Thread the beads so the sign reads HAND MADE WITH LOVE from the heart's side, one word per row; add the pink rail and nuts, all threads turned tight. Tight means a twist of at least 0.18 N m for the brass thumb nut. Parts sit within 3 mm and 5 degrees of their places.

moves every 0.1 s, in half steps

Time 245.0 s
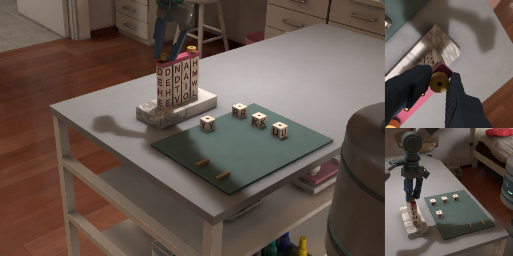C528 R481628584483598506409482538024e545519521

R504504516502616500500
R506504514502616500500
R508504510502614500500
R508504508502614500500
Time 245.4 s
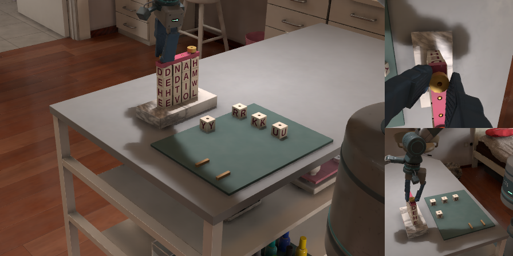C528 R483628586494598517467482592024e542518518

R508504504502600500500
R506504502502578500510
R502504502500546500509
R498504502500520498500
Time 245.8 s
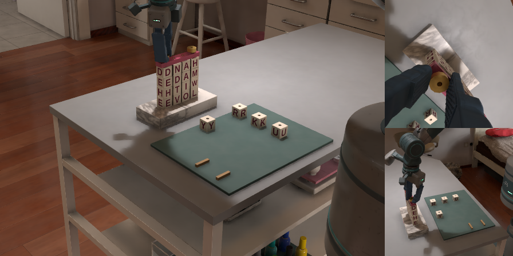C528 R485628586504598518522481596030e540521518

hold
hold
R496504504500496500500
R498504506500494500500
